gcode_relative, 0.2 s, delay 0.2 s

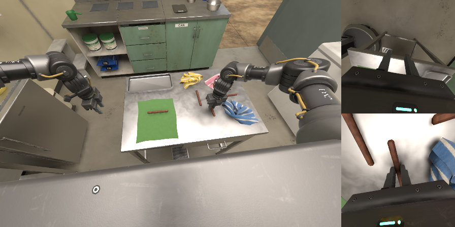R 519 -335 860, 0 0 -100, 1 -100 0, 15. L 521 339 962, 0 0 -100, 100 0 0, 36. Base. Head -7 60. Camera 117 -8 1536, 49 -6 -87, -12 -99 0

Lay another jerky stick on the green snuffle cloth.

T1 G91 G1 X-0.1 Y5.5 Z10.2 A0.1 B-0.2 C5.3 S12.6
